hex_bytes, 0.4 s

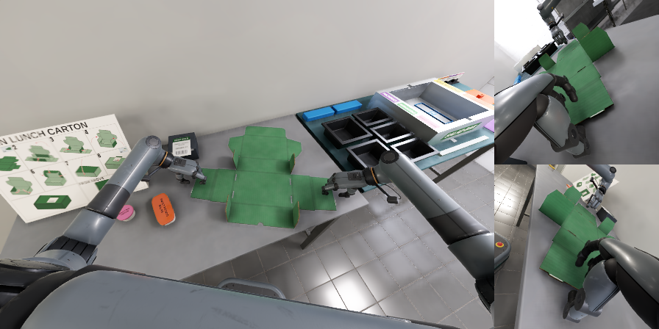R 338 632 343, -17 99 3, -97 -17 19, 27, tips 17 16 107, 27 76 108, 6 44 75, -13 40 66. L -213 630 396, 18 98 -1, -98 18 0, 28, tips 17 -16 108, 27 -76 109, 6 -44 75, -13 -41 67. Base. Head 8 52. Camera 1446, 0 79 61, 100 0 0

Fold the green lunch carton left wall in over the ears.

813844896800800800B6A8008008008008008008008008008008008008097CF893800800800B56800800800800800800800800800800800800800800800800800
